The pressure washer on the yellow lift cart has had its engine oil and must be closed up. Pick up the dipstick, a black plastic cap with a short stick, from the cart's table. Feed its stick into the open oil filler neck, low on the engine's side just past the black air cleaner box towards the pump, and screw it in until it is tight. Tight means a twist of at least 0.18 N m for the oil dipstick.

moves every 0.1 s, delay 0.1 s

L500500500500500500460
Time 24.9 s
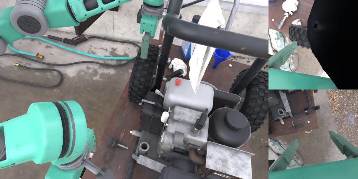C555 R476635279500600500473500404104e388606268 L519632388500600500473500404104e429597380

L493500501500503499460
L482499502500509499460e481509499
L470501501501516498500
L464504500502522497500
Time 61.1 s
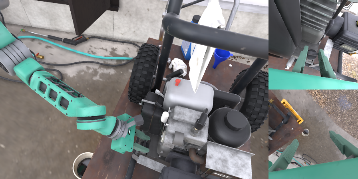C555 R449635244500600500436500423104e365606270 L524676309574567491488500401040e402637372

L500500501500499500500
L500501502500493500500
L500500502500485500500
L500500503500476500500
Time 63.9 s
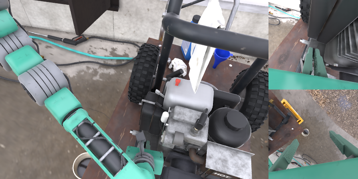C555 R449635245500600500436500423104e365605270 L520676314517567572597500477007e441620335

L505500498500527500500
L504500498500527500500
L504500498500527500500
L504500497501527500500
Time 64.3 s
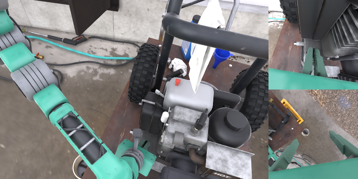C555 R449635245500600500436500423104e365605270 L521676314543567560582499443007e428630345

L504500497501527501500
L504500497501527501500
L504500497501526500500
L503500496500526500500
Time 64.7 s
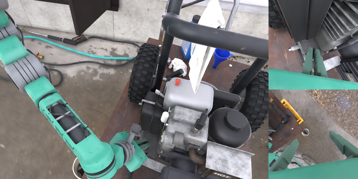C555 R449635245500600500436500423104e365605270 L523676313562567540554499416007e417635357

L503500496500526500500
L503500496501526500500
L502500496501525500500
L502500496501523500500
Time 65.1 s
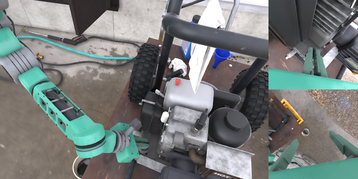C555 R449635245500600500436500423104e365605270 L523676311572567518524499403007e410637365

L502500496501519500500
L501500497501516500500
L501500497500512500500
L501500498500509500500
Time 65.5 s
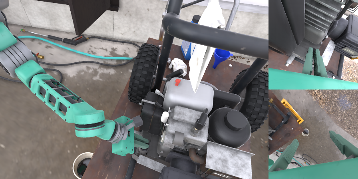C555 R449635245500600500436500423104e365605270 L523676310574567496494500400007e403637372

L501500498500505500500
hold
hold
L501500499500503500500
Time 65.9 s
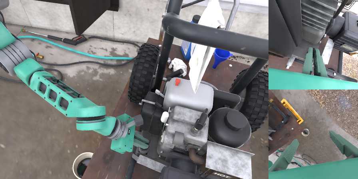C555 R449635245500600500436500423104e365605270 L523676310574567492489500401007e402637373

L501500498500505500500
hold
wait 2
L501500499500502500512
hold
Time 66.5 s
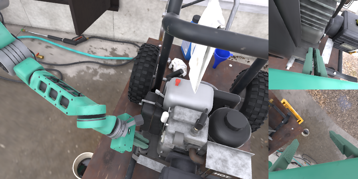C555 R449635245500600500436500423104e365605270 L523676310573567489486500401007e401637373

hold
hold
hold
hold
hold
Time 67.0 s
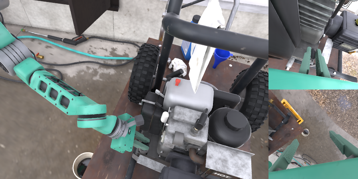C555 R450635244500600500436500423104e365605270 L524676309573567489485500401019e401637373

hold
L497498500500500500525
L490493500
L479484500
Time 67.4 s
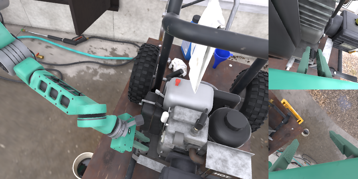C555 R450635244500600500436500423104e365605270 L523675309573567488485500401028e400637374

L467476500
L459470500
L456468500
L461471500
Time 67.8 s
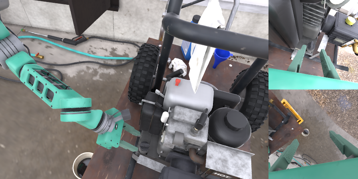C555 R449635245500600500436500423104e365605270 L509665310573567488485500401044e392634382

L470477500
L481486500
hold
hold
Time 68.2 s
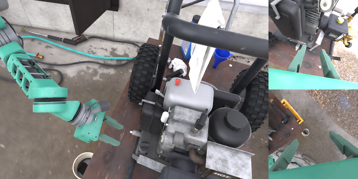C555 R449635245500600500436500423104e365605270 L498657310573567488485500401044e389631387

hold
hold
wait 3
L499500500
hold
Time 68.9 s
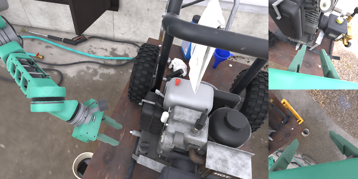C555 R449635244500600500436500423104e365605270 L498657310573567488485500401044e389631387

hold
hold
hold
hold
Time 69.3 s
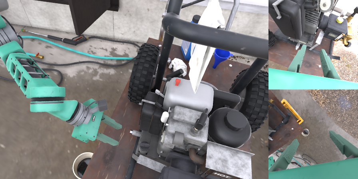C555 R449635244500600500436500423104e365605270 L498657310573567489485500401044e389631387

hold
hold
hold
hold
